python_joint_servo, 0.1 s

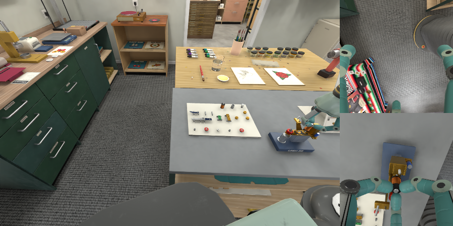R joints 66 101 -70 88 127 -104 -117, 277 -670 127, 1 0 -100, -74 67 0, 13, tips 0 -15 132, 12 7 133, -13 7 133. L joints 3 135 5 100 -79 109 -115, 336 442 398, 0 0 -100, 0 -100 0, 142, tips 0 82 147, 71 -41 147, -71 -41 147. Torso joints 409. Base. Head -18 45. Camera 100 -26 566, 67 -22 -71, -31 -95 0
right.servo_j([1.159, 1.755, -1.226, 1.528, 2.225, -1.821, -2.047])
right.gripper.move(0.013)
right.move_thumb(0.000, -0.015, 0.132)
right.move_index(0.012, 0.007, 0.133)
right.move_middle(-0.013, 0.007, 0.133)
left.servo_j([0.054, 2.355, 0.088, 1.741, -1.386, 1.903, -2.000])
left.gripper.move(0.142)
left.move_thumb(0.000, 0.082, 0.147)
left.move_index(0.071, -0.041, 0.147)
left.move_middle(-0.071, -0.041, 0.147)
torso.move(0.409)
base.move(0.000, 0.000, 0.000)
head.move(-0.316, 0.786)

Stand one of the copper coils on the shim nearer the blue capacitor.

right.servo_j([1.153, 1.750, -1.243, 1.522, 2.219, -1.798, -2.060])
right.gripper.move(0.000)
right.move_thumb(0.000, -0.010, 0.129)
right.move_index(0.006, 0.003, 0.129)
right.move_middle(-0.006, 0.004, 0.129)
head.move(-0.314, 0.786)
